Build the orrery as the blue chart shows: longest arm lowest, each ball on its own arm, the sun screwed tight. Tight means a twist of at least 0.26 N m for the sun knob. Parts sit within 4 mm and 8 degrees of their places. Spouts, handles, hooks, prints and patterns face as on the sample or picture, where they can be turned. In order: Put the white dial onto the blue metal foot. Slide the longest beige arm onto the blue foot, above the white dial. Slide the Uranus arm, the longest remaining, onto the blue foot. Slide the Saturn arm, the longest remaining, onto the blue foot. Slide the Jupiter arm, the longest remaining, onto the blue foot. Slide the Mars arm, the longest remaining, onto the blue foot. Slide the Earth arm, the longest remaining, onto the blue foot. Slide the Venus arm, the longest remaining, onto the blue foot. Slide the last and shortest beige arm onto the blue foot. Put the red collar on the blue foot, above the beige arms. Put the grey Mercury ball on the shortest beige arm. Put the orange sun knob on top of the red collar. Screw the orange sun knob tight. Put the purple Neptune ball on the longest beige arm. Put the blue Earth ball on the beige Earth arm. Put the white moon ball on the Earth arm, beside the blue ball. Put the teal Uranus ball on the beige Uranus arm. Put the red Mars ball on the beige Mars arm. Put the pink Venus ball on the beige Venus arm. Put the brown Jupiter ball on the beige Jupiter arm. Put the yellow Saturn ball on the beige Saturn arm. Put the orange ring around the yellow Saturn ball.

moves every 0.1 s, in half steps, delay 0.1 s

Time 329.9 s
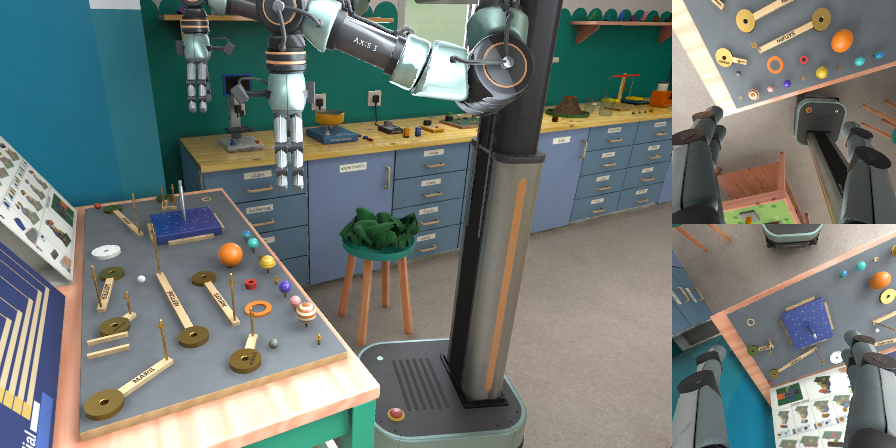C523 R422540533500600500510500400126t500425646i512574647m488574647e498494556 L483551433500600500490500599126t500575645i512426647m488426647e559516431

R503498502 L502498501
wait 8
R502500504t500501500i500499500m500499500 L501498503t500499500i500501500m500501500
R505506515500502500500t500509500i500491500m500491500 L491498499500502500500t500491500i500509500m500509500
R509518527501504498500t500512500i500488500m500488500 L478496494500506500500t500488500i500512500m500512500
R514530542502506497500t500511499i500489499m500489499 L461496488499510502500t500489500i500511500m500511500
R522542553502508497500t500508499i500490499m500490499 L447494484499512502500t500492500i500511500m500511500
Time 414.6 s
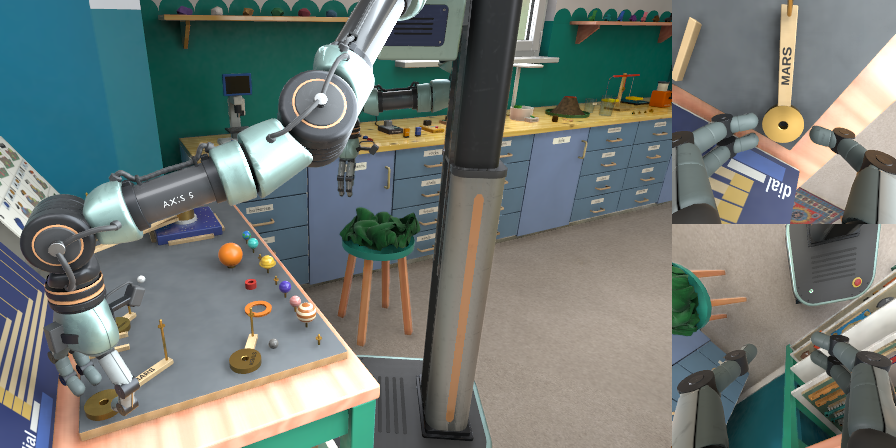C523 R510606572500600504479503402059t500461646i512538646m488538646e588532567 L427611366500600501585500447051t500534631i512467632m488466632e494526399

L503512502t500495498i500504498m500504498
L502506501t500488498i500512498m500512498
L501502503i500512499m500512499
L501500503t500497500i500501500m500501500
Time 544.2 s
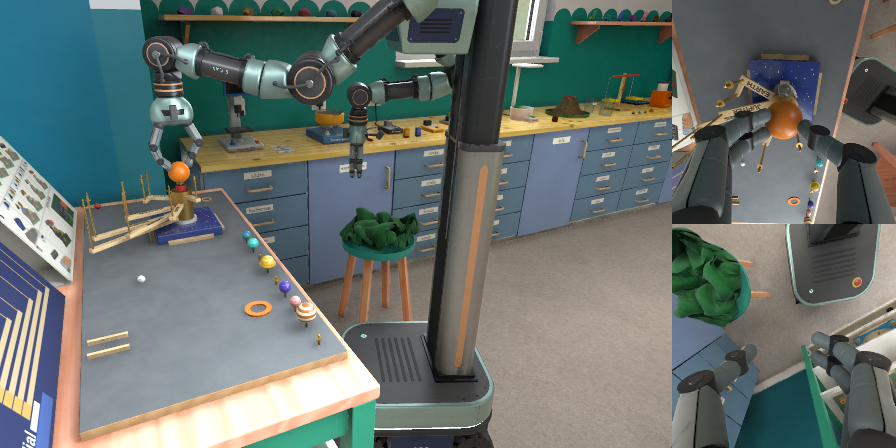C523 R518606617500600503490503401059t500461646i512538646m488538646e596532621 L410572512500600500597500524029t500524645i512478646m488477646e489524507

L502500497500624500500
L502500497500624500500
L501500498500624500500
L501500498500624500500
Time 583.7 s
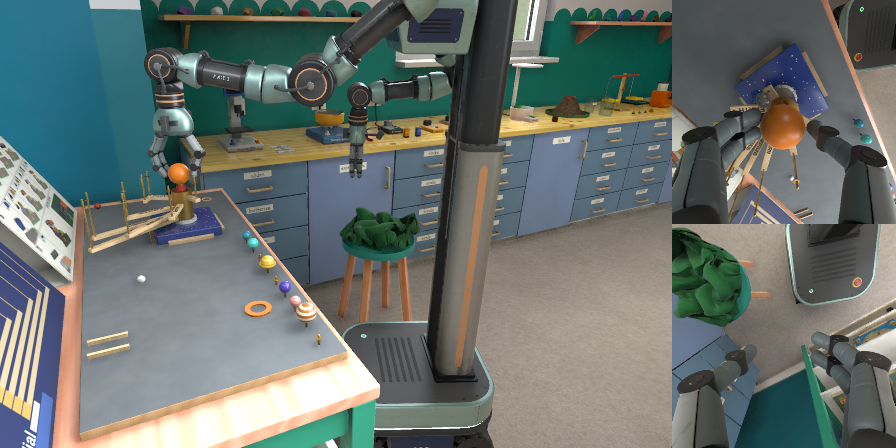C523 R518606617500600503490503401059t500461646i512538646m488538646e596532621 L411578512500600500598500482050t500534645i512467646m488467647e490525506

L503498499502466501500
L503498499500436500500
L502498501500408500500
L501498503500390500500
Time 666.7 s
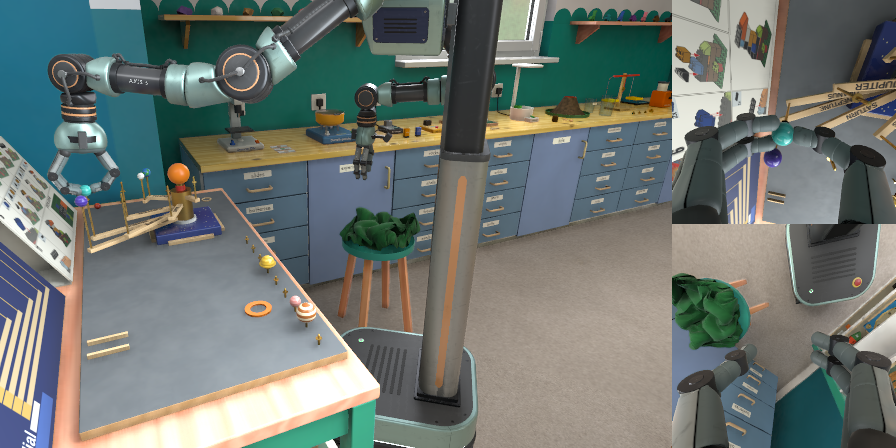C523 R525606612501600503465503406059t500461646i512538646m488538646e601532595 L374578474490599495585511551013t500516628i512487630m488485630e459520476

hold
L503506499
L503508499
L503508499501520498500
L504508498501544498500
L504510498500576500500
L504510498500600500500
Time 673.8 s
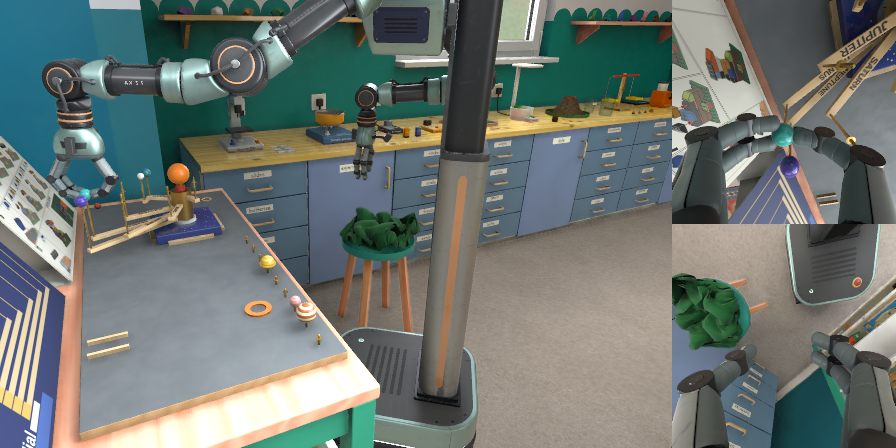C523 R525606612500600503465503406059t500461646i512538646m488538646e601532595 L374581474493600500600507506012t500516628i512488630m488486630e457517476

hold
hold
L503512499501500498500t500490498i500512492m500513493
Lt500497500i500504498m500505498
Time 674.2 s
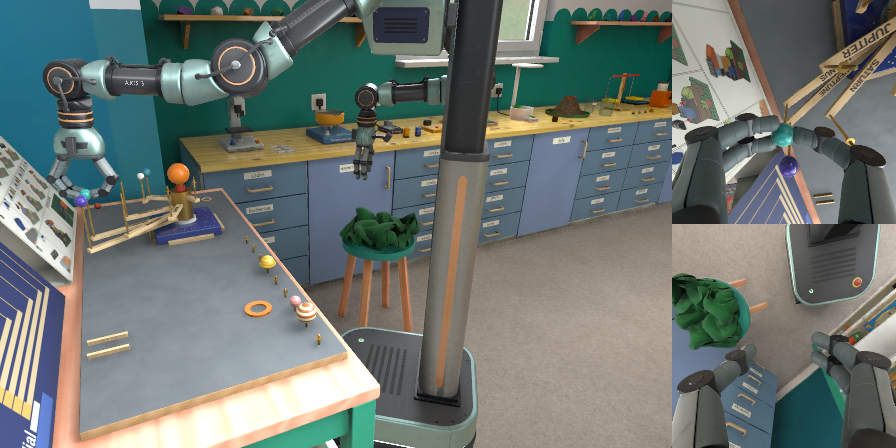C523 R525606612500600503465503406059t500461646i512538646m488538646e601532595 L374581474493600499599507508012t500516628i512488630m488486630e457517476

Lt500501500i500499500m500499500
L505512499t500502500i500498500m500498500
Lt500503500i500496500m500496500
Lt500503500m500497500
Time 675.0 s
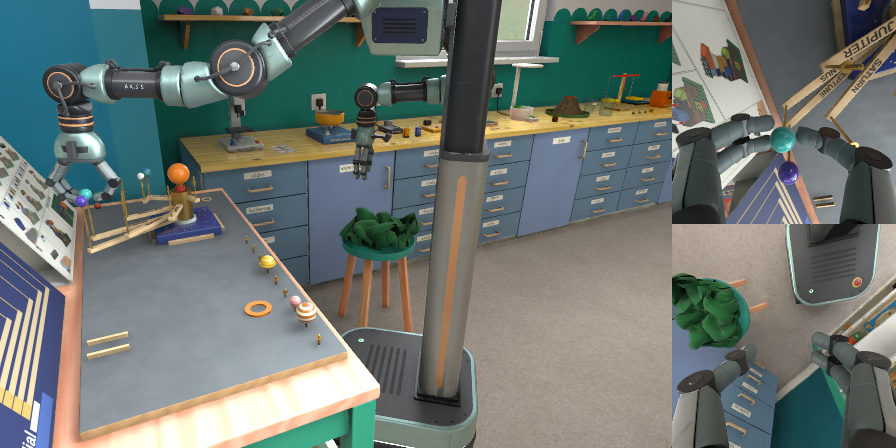C523 R525606612501600503465503406059t500461646i512538646m488538646e601532595 L375583474494600499600506508022t500520628i512482630m488481630e458518476

L500496500
L500488500i500499500
L503480499
L504476500
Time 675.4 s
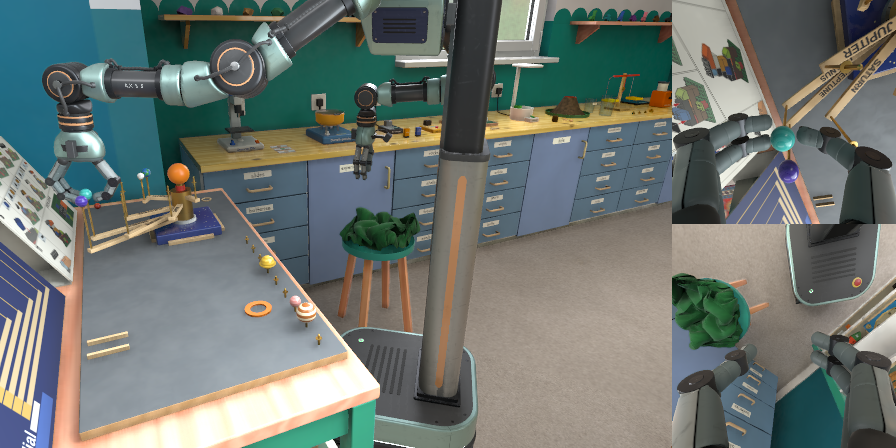C523 R525606612501600503465503406059t500461646i512538646m488538646e601532595 L375582474494600499600506508024t500521629i512480631m488480631e458518476

L504474500
L503474499
L506472494
L517466480501498498500
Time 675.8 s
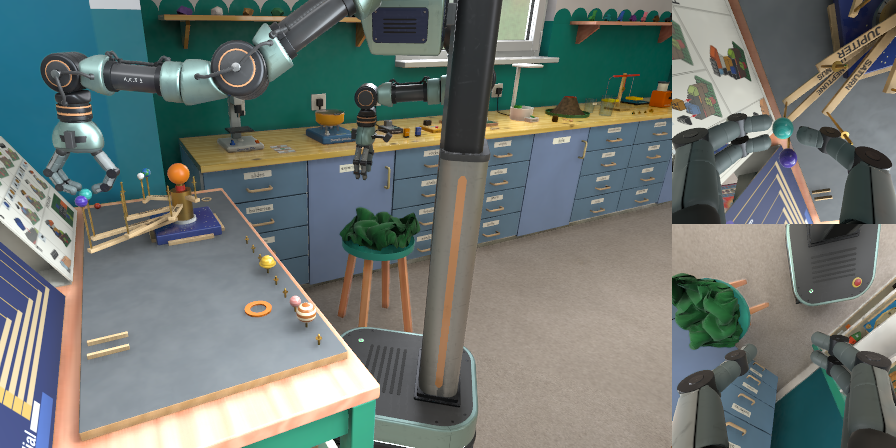C523 R525606612501600503465503406059t500461646i512538646m488538646e601532595 L375577474494600499600506508024t500521629i512480631m488480631e458518475

L528462466
L530466462t500497499i500502499m500502499
L529474468499500497500t500498500i500502500m500502500
L524482472t500497499i500502499m500503499
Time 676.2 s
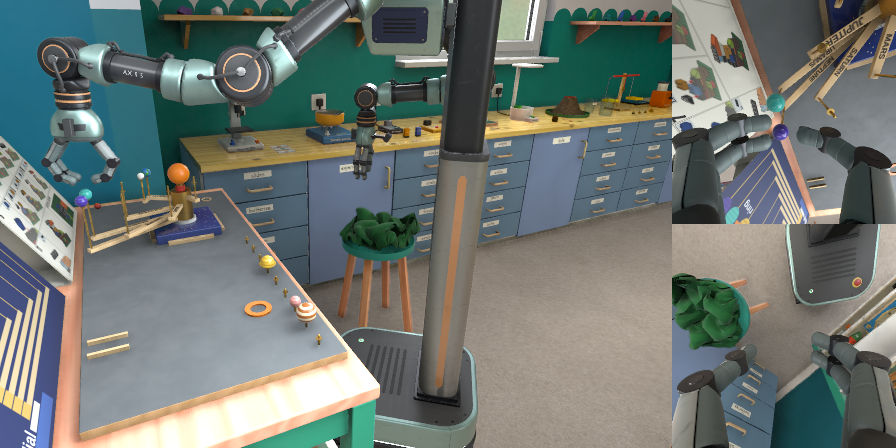C523 R525606612501600503465503406059t500461646i512538646m488538646e601532595 L380570468495600499599506509022t500520629i512481630m488481630e462521468

L524486472501498498500t500494498i500505498m500505498
L532482459501498498500t500499500i500501500m500501500
L548480440499498497500t500498499i500503499m500503499
L560486424499496497500t500503502i500498502m500498502
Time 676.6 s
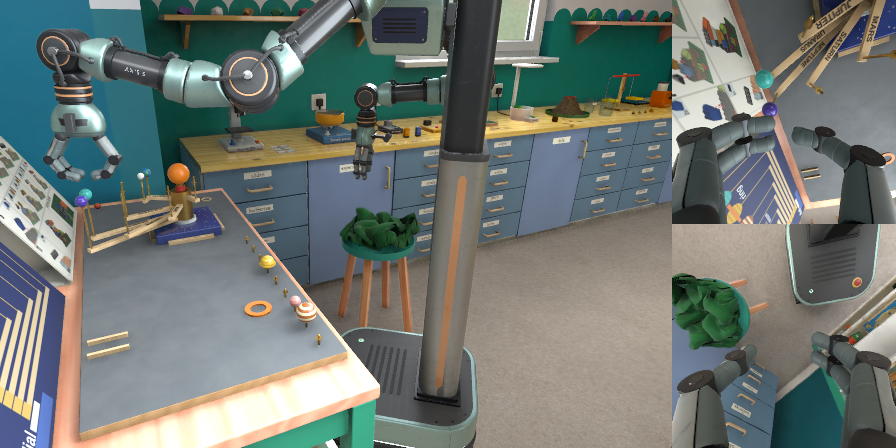C523 R524606612501600503465503406059t500461646i512538646m488538646e601532595 L385567461496600499599504510015t500516628i512484629m488484630e467523459

L568496415m500498501
L568506412502496497500i500498501
L567512414502496497500
L558518425502496497500
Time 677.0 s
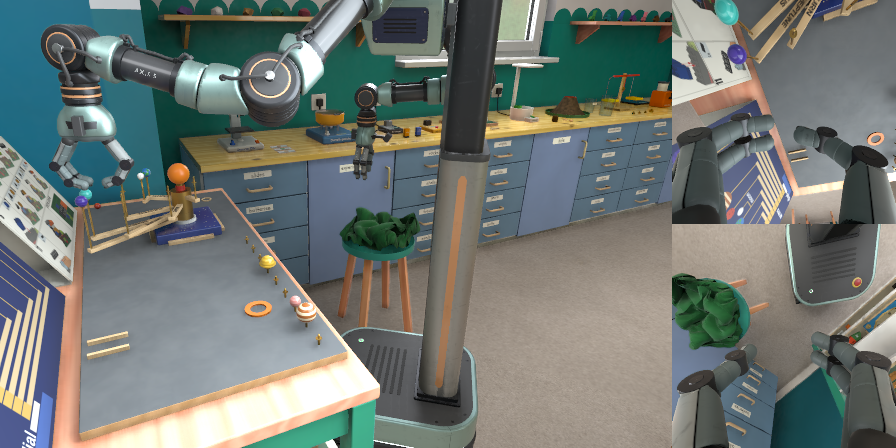C523 R525606612501600503465503406059t500461646i512538646m488538646e601532595 L397567446498600499599503512019t500518629i512482631m488482631e476523446

L550518437
L536514456499498497500
L524508472
L511504490
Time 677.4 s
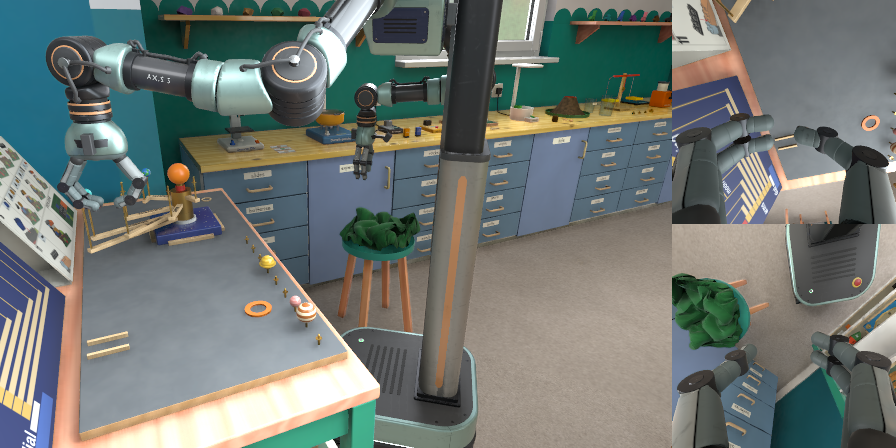C523 R525606612501600504465503406059t500461646i512538646m488538646e601532595 L407570432499600500599501514019t500519629i512482630m488482631e486519433

hold
hold
L503496502
hold
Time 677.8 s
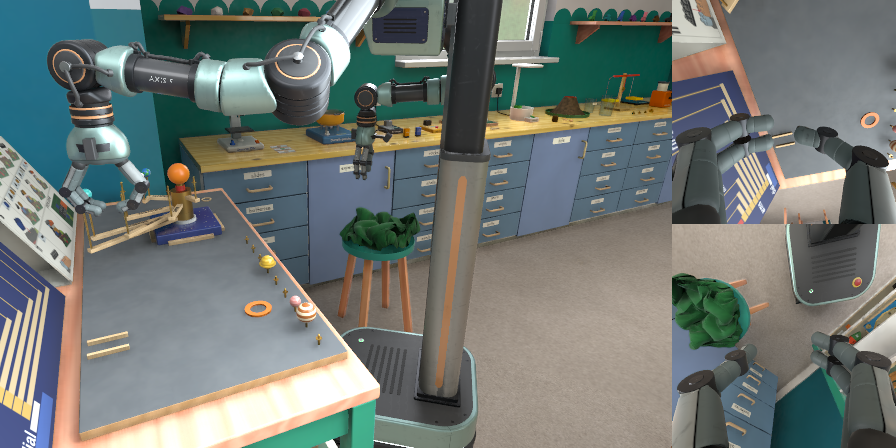C523 R525606612501600504465503406059t500461646i512538646m488538646e601532595 L408571431500600500599500514019t500519629i512482630m488482631e487518432

hold
B500500499
B503500493
B509499480
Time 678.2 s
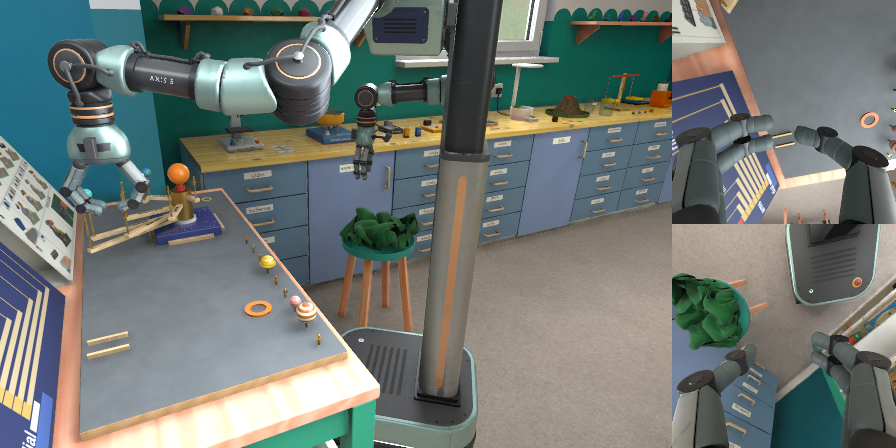C523 R525606612501600504464504407059t500461646i512538646m488538646e601532595 L407571432500600500599500513019t500519629i512482630m488482631e486518432

B516498465
B523497451
L494500506 B528496439
B532495430
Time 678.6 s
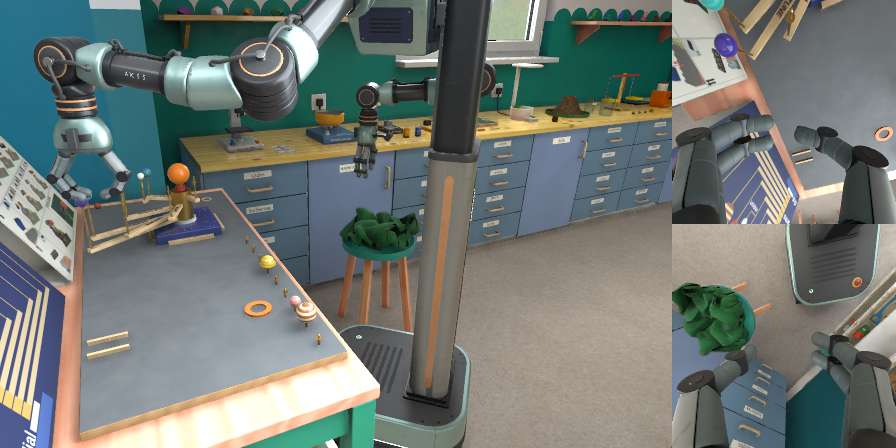C523 R526606617501600504455503411059t500461646i512538646m488538646e600532593 L391571449500600500600500503019t500519629i512482630m488482631e473518439

B535495424
B536495422
B535495422
B533494425
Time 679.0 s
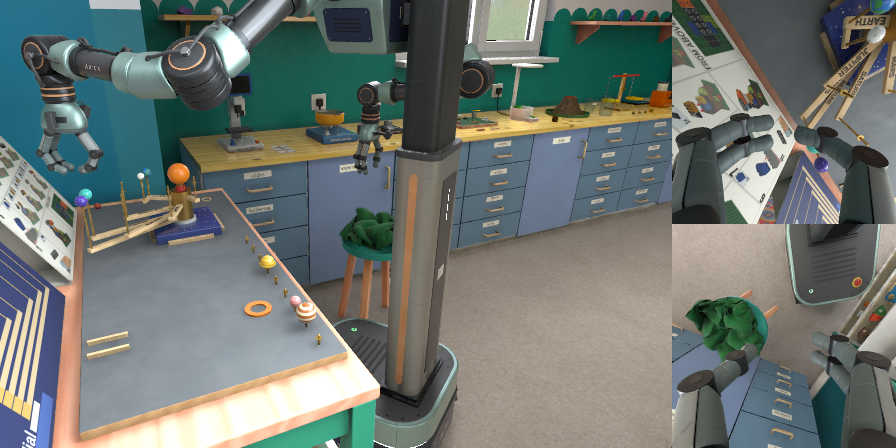C523 R530606628502600503435504424059t500461646i512538646m488538646e597532586 L358571498500600500598500479020t500519629i512482630m488482631e433518472

B530495432
B526496442
B520498455
B514499469
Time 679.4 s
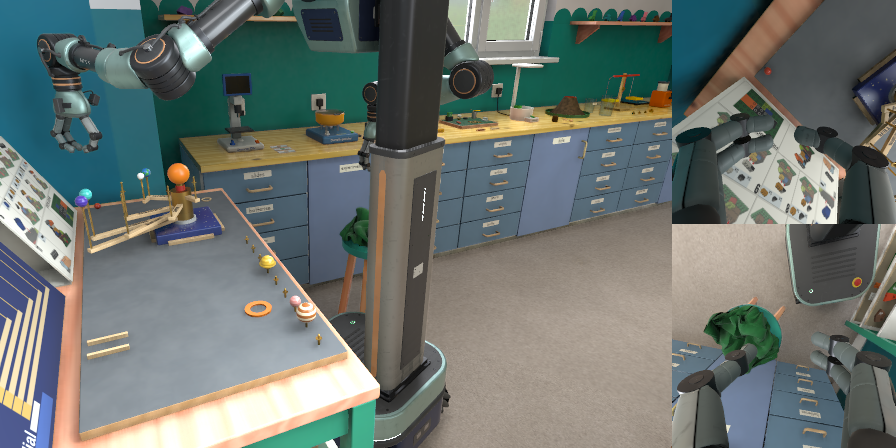C523 R535606635502600503424503435059t500461646i512538646m488538646e594532583 L345571534500600499593500464020t500519629i512482630m488482631e417518492

B507499483
hold
hold
hold
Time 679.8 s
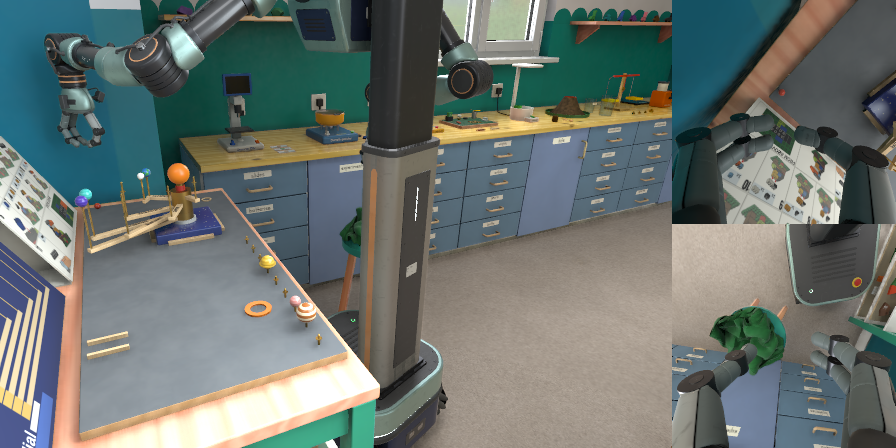C523 R537606636502600503421503439059t500461646i512538646m488538646e593532581 L342571543500600500592500460020t500519629i512482630m488482631e410518502

hold
hold
L501508503
L502520501
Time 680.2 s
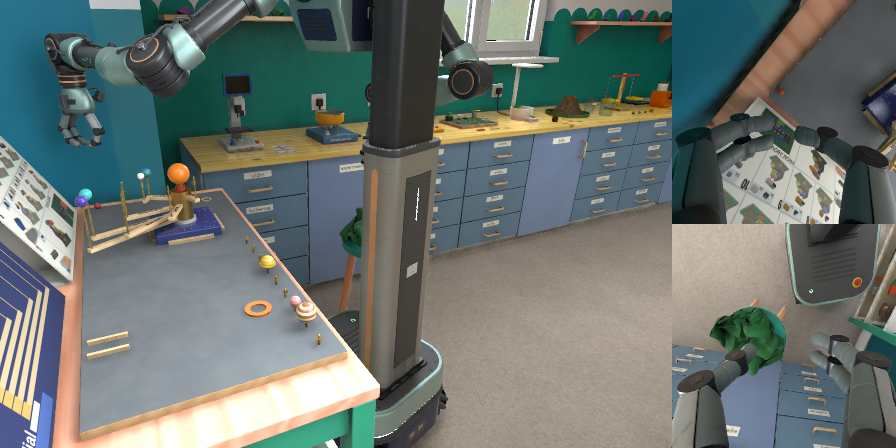C523 R537606636502600503421504439059t500461646i512538646m488538646e593532581 L342572543500600500592500460020t500519629i512482630m488482631e410519502

L502542501
L500562504
L500580507
L499592509500502500500
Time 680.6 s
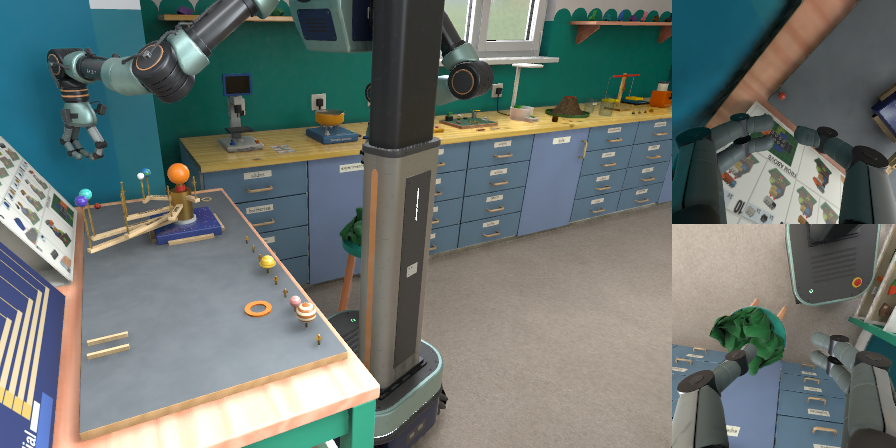C523 R537606636502600503421503439059t500461646i512538646m488538646e593532582 L342582544500600500592500460020t500519629i512482630m488482631e412522505

L499588509
L500576507
L500552504
L501532503
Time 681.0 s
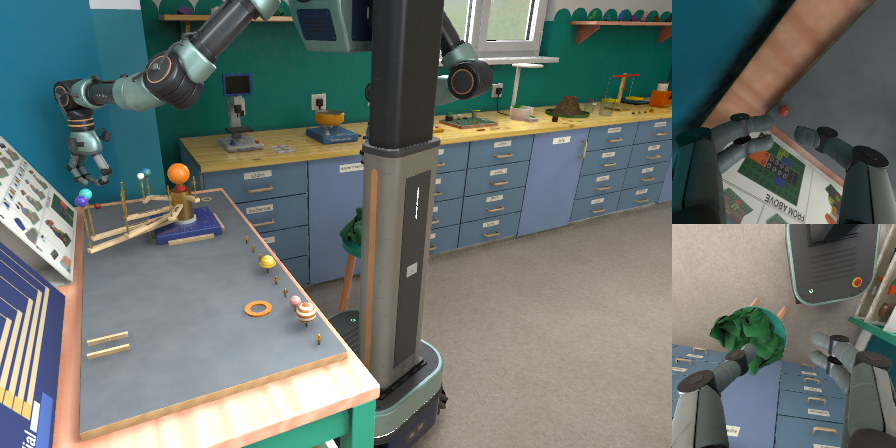C523 R537606636502600503421503439059t500461646i512538646m488538646e593532582 L341600545501600500591499459020t500519630i512482630m488482631e414527515

L502514501
L503508499
hold
L502500501
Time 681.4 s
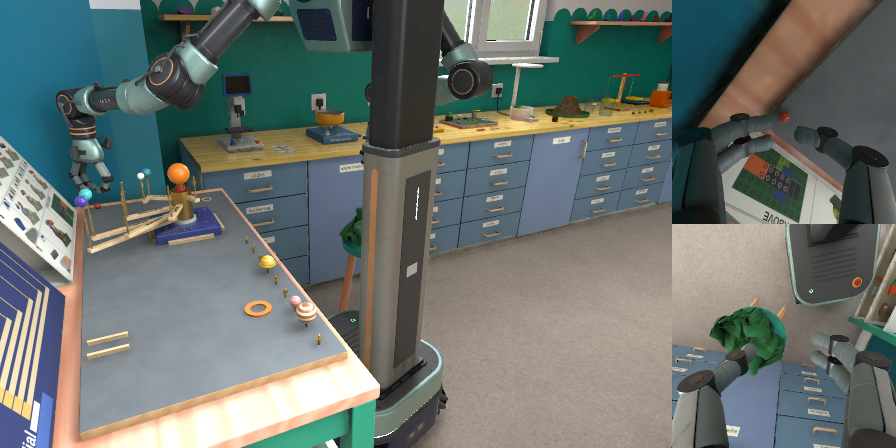C523 R537606636502600503421503439059t500461646i512538646m488538646e593532581 L341603545500600500591500459020t500519630i512482630m488482631e414528517

hold
hold
hold
L502508497
L504522493
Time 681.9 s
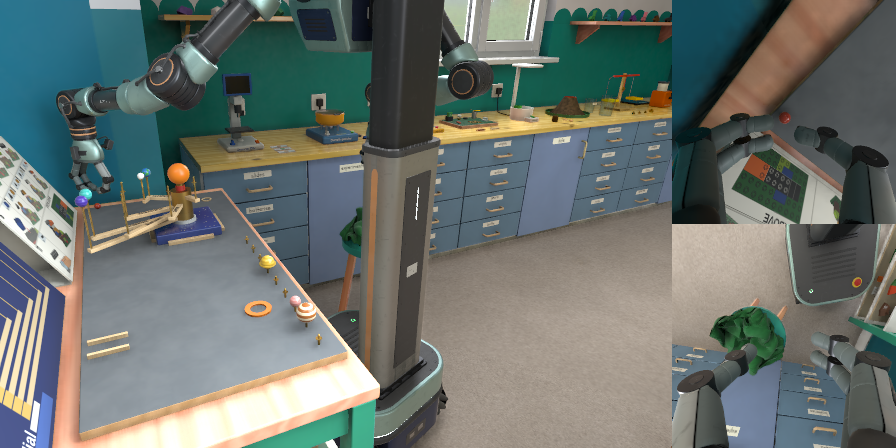C523 R537606636502600503421503439059t500461646i512538646m488538646e593532582 L341603546500600500591500459020t500519630i512482630m488482631e414528517

L504536493
L502542497
L503534499
L503522499
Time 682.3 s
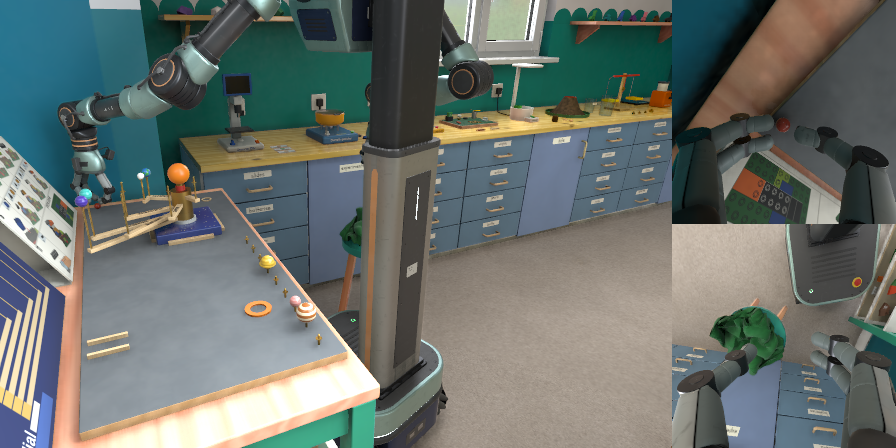C523 R537606636502600503421503439059t500461646i512538646m488538646e593532582 L342611544500600500591500459020t500519630i512482630m488482631e413528520

hold
hold
hold
L503498499t500494500i500505500m500505500
hold
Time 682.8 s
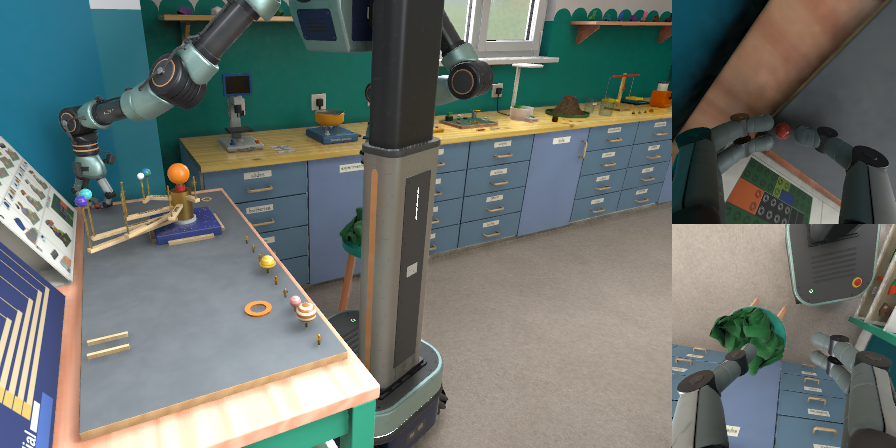C523 R537606636502600503421503439059t500461646i512538646m488538646e593532582 L341613544500600500591500459019t500519630i512482630m488482631e413528522

Li500505500m500505500
Lt500497500i500505500m500505500
Lt500497500i500505500m500505500
Lt500499500i500505500m500505500
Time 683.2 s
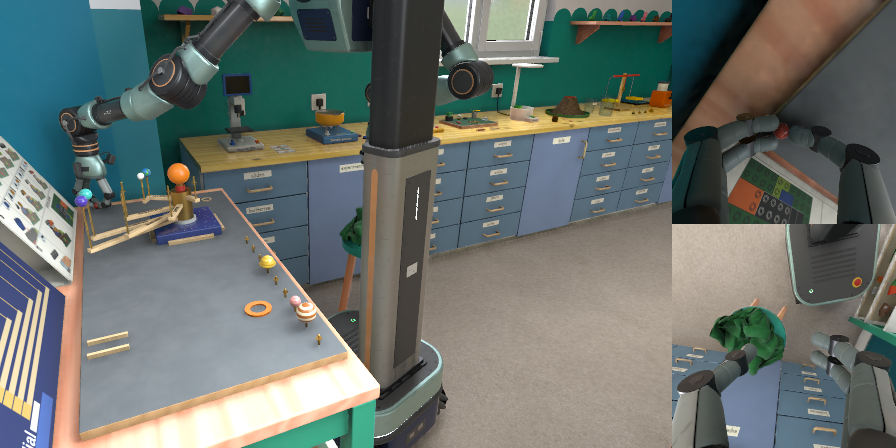C523 R537606636502600503421503439059t500461646i512538646m488538646e593532581 L341613544500600500591500459008t500513630i512488631m488488631e413528522

Lt500500499i500501499m500501499
Lt500499498i500501498m500501498
Lt500498498
Lt500497498i500502499m500502499
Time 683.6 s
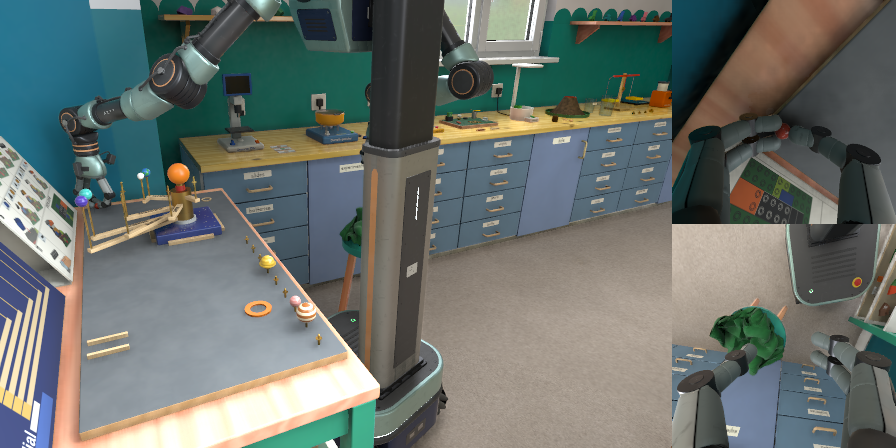C523 R537606636502600503421503439059t500461646i512538646m488538646e593532582 L341613544500600500591500459006t500513629i512489631m488490631e413528522

Lt500497499
hold
hold
L503490499
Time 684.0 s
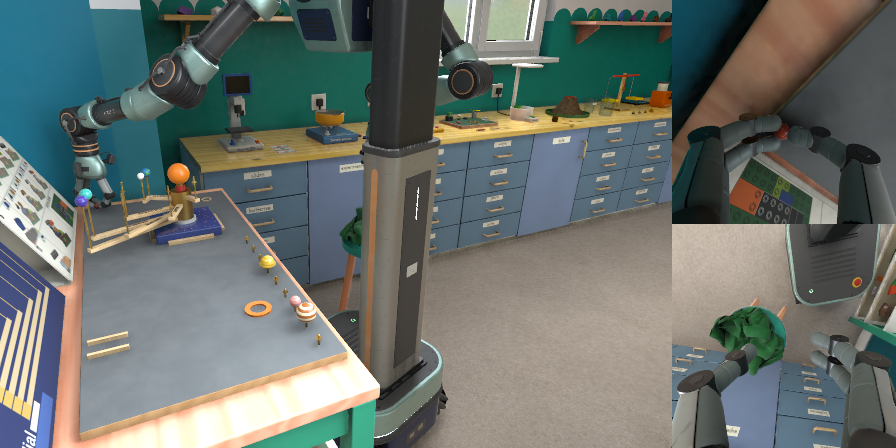C523 R537606636502600503421503439059t500461646i512538646m488538646e593532582 L341613544500600500591500459006t500512629i512489631m488489631e413528522

L503480499
L501464498
L502448501
L501426498
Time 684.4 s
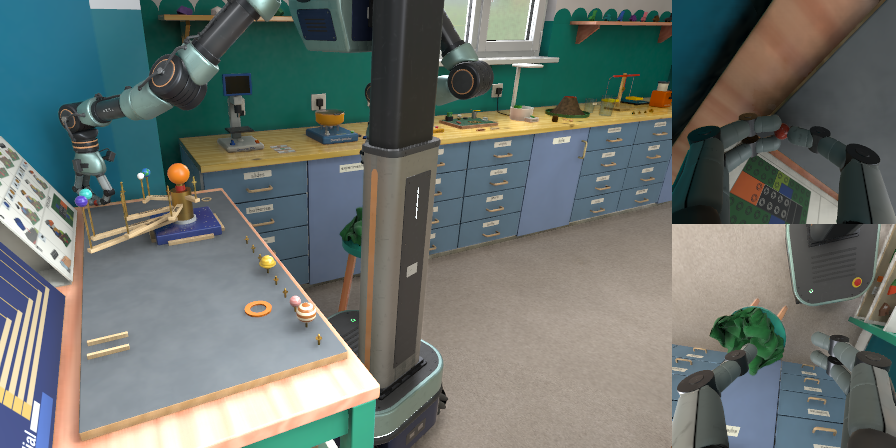C523 R537606636502600503421503439059t500461646i512538646m488538646e593532582 L342610544500600500591500459006t500512629i512489631m488489631e414529520

L503408499
L501394498
L502392501
L503400499
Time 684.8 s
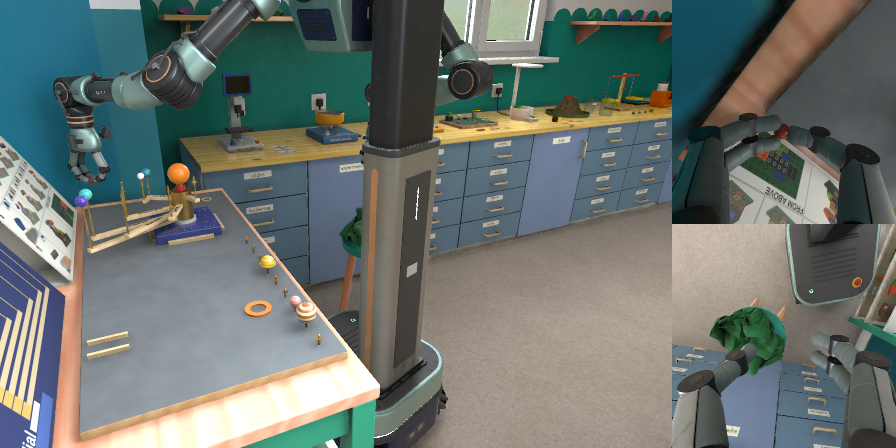C523 R537606636502600503421503439059t500461646i512538646m488538646e593532582 L341593544500600500591500459006t500512629i512489631m488489631e413526511

L503412499
L502432501
L502452501
L502470501
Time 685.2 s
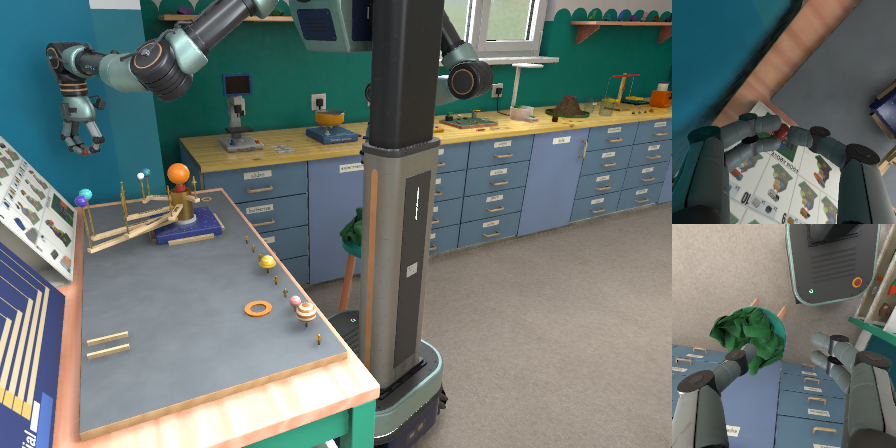C523 R537606636502600503421503439059t500461646i512538646m488538646e593532582 L341575544500600500591500459006t500512629i512489631m488489631e411520505

L503478499
L503486499t500499500i500503498
hold
hold
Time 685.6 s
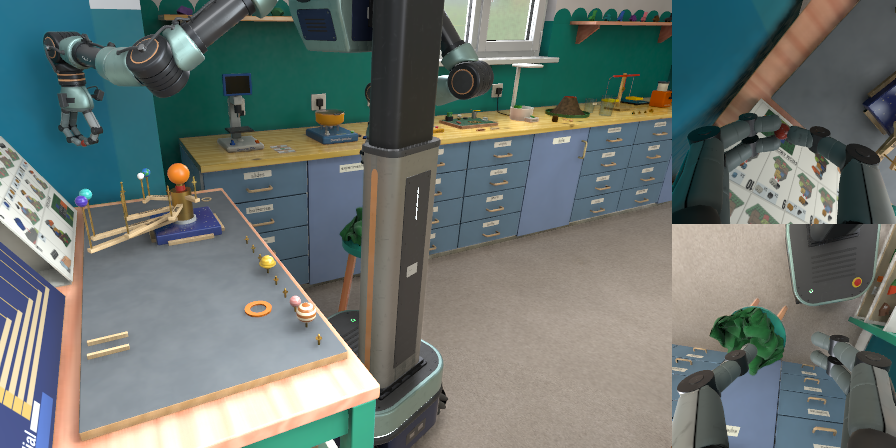C523 R537606636502600503421503439059t500461646i512538646m488538646e593532582 L341570544500600500591500459006t500512629i512489631m488489631e410519504

hold
hold
L503498502
hold
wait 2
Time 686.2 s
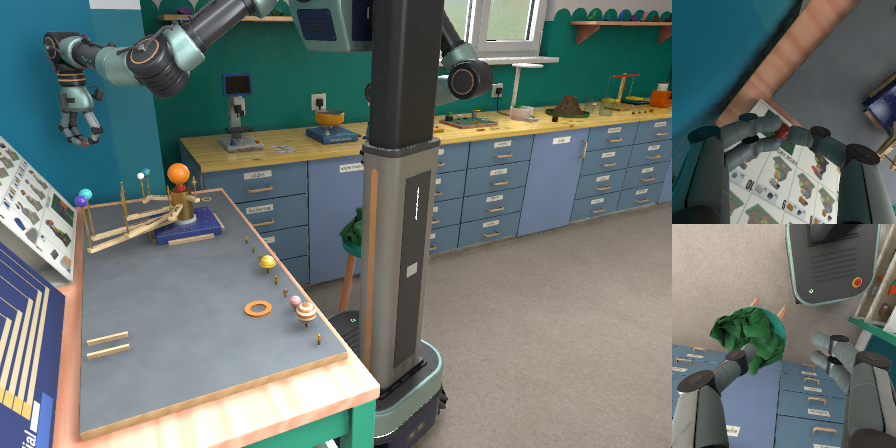C523 R537606636502600503421503439059t500461646i512538646m488538646e593532581 L341570545500600500591500459006t500512629i512489630m488490631e410519504

B499500502
B495500510
B490500521
L504496498 B485500533
B480500544
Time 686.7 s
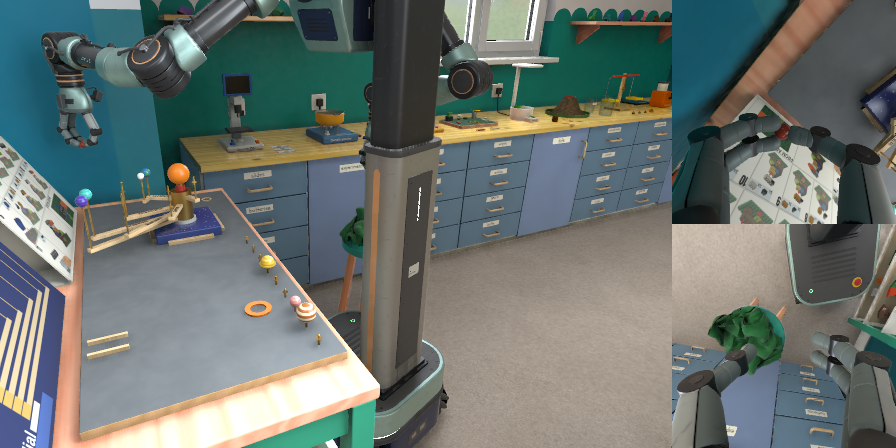C523 R536606635502600502423503437059t500461646i512538646m488538646e594532582 L343571539500600500592500462006t500512629i512489630m488490631e412519500

B475500555
B471500564
B469499569
B466499576
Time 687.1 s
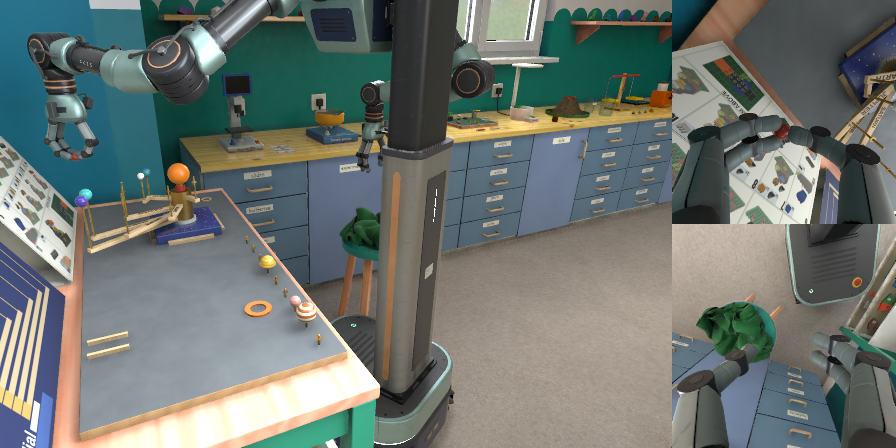C523 R532606629502600503433504426059t500461646i512538646m488538646e597532586 L355570506500600500597500475006t500512629i512489630m488490631e429519478

B464498580
B462498584
B463498583
B463499582
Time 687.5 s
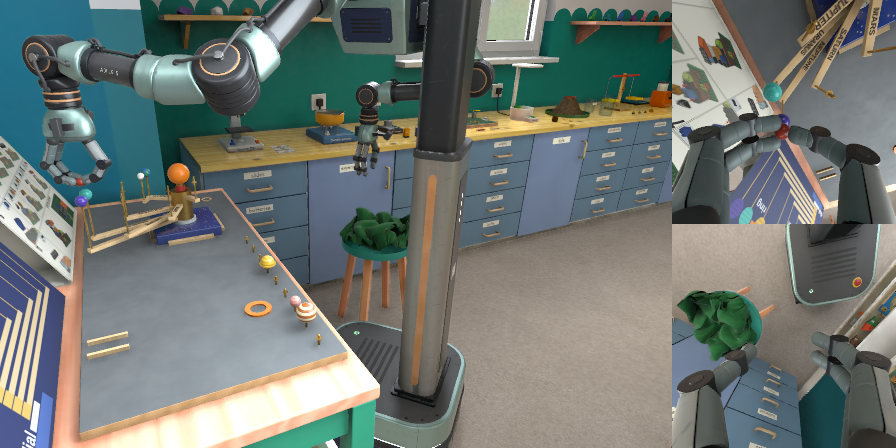C523 R527606620501600503451504413059t500461646i512538646m488538646e600532592 L382571460500600500600500498006t500512629i512489630m488490631e461519450

B465499579
R501500503 B466499576
B469499571
B471499564
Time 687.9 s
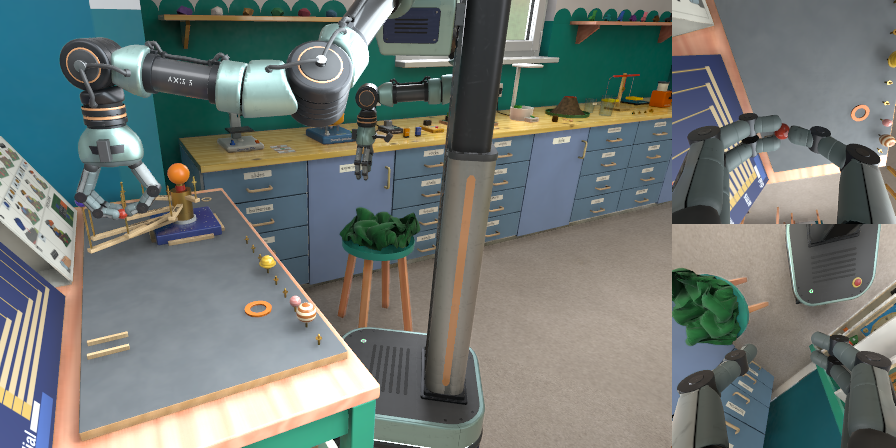C523 R525606609500600504475504403059t500461646i512538646m488538646e602532601 L425570417500600500597500523006t500512629i512489630m488490631e508519426

B476499554
B479499546
B485500535
B489500524
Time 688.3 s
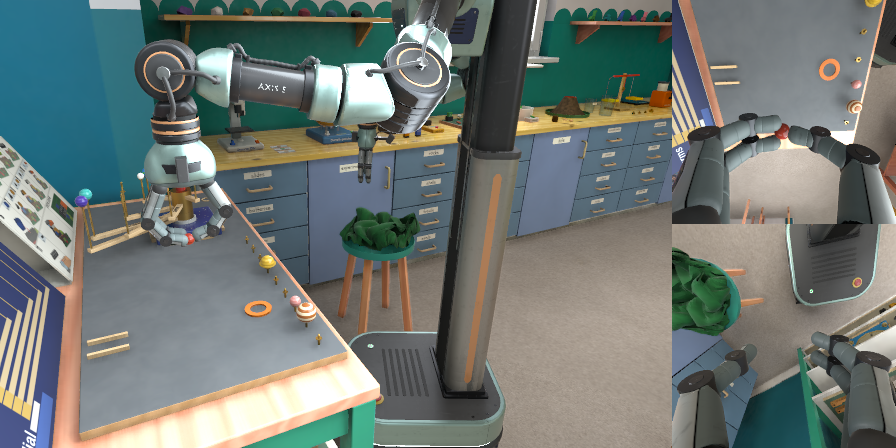C523 R525606602500600504489504401059t500461646i512538646m488538646e602532606 L455570398500600500593500538006t500512629i512489630m488490631e533519419

B495501512
hold
hold
hold
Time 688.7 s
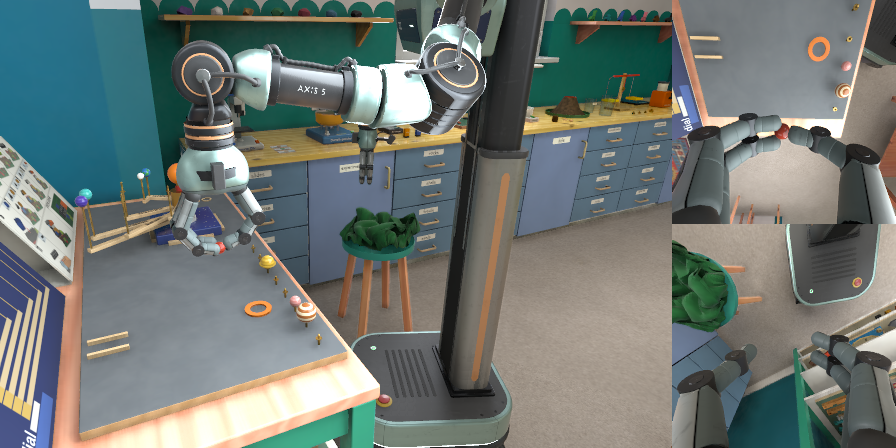C523 R525606601499600504493504400059t500461646i512538646m488538646e602532606 L462570394500600500591500541006t500512629i512489630m488490631e537519418

hold
hold
L498496511
L490496524
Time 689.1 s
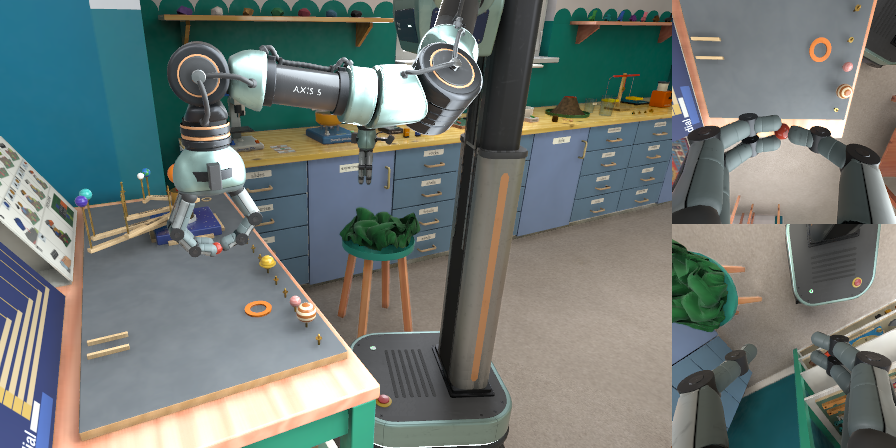C523 R524606601500600504493503400059t500461646i512538646m488538646e602532606 L461570394500600500591500540006t500512629i512489630m488490631e536519418

L478496548
L468496567
L457496586500498500500
L453496596
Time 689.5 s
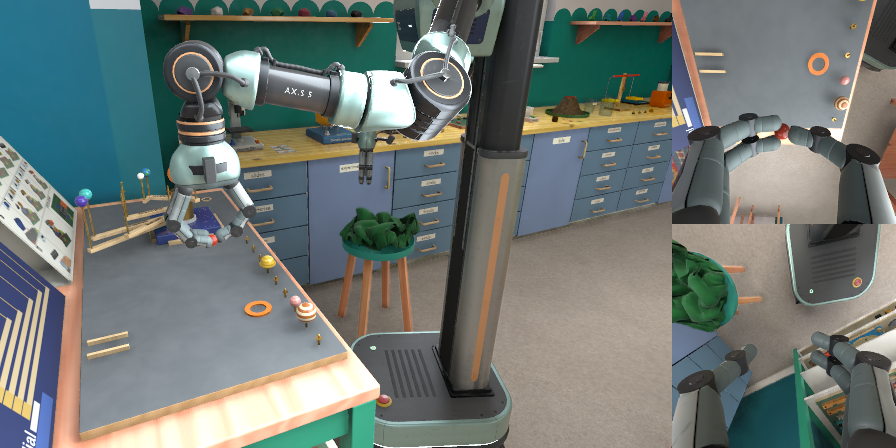C523 R524606601500600504493504400059t500461646i512538646m488538646e602532606 L457570403500600500591500540006t500512629i512489630m488490631e533523423

L450496601
L449496602
L449496602500498500500
L451496599
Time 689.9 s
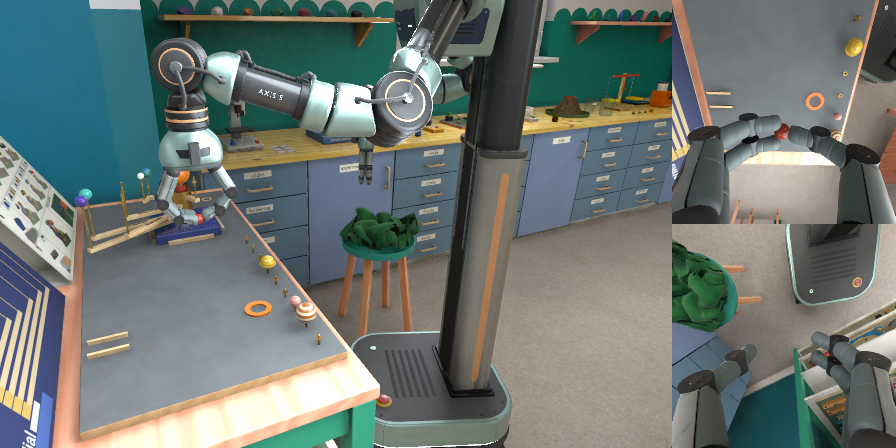C523 R524606601500600504493504400059t500461646i512538646m488538646e602532606 L445570425500600500591500541006t500512629i512489630m488490631e519531441

L452496602
L450496601499498502500
L450496601
L450496601
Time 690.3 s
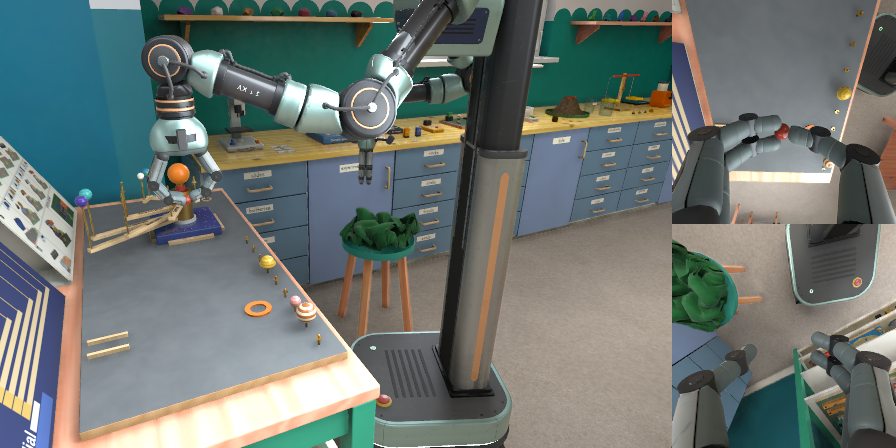C523 R524606601500600504493504400059t500461646i512538646m488538646e602532606 L436570443500600500590500543006t500512629i512489630m488490631e511532454

L449496602502498501500
L451496599
L450496601
L452496597
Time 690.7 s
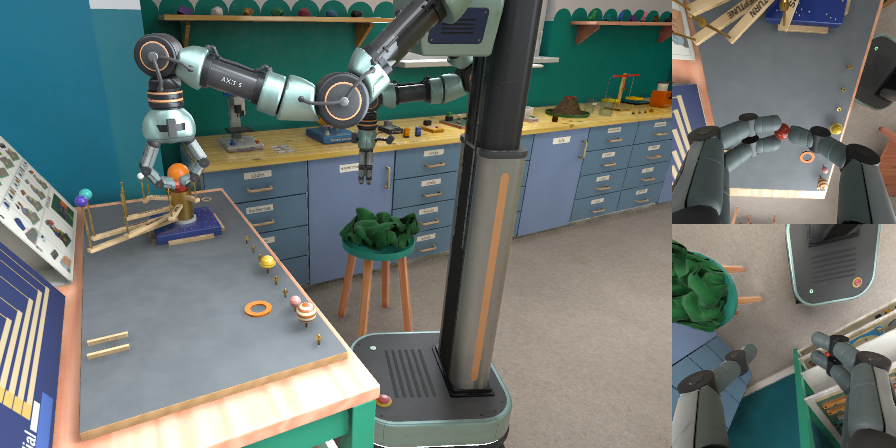C523 R524606601500600503493503400059t500461646i512538646m488538646e602532606 L424569466500600500590500544006t500512629i512489630m488490631e500527474

L456496588499498502500
L463496576
L473498556
L484498535
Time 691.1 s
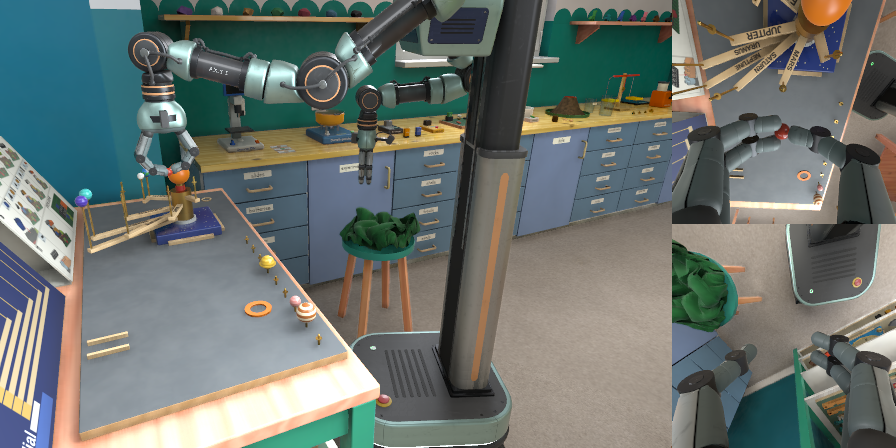C523 R524606601500600503493503400059t500461646i512538646m488538646e602532606 L415569481500600500589500545006t500512629i512489630m488490631e495521482

L494500513
L501502503m500503498
L503504499
hold
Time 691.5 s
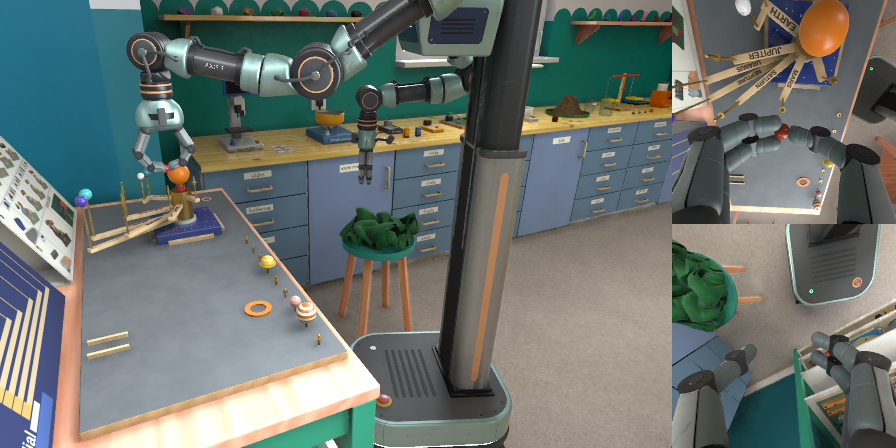C523 R524606601500600503493503400059t500461646i512538646m488538646e602532606 L413570486500600500589501545006t500512629i512489630m488490630e493519485

hold
L501498498
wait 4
L504496498
hold
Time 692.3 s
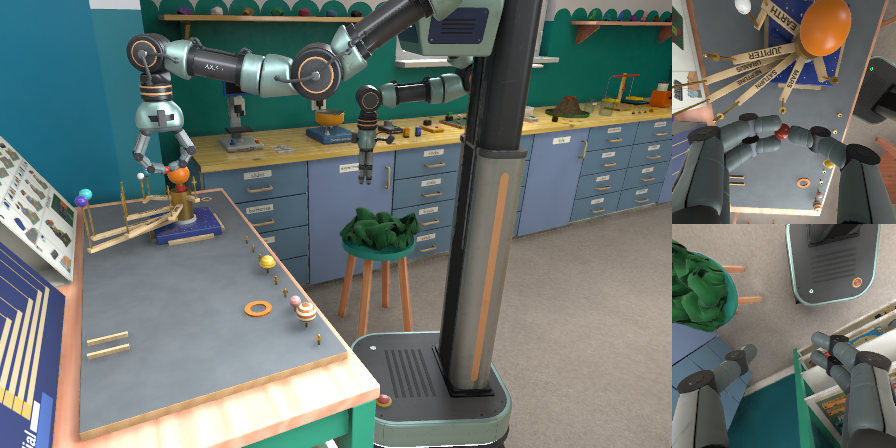C523 R524606601500600503493503400059t500461646i512538646m488538646e602532606 L413570486499600500589501545006t500513629i512489630m488490630e493519484

L502498497
hold
hold
hold
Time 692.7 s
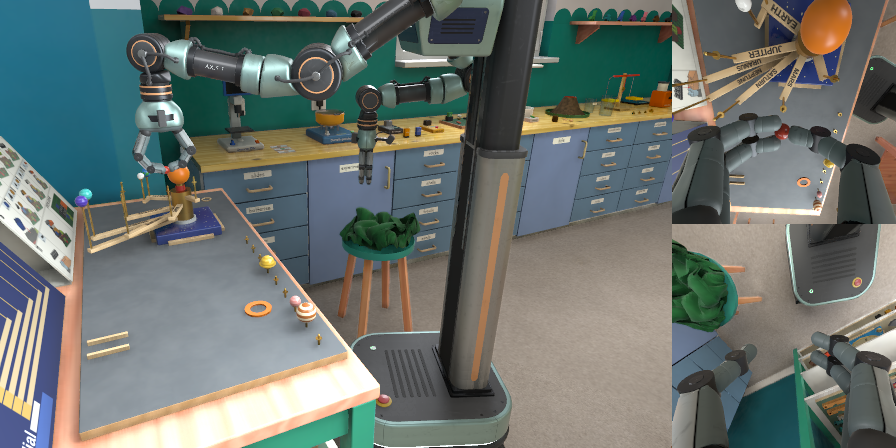C523 R524606601500600503493503400059t500461646i512538646m488538646e602532606 L413570485499600500589501545006t500513629i512489630m488490630e493519484

L500508504
L499520506
L500530507
L500532504500500500500
L501528503
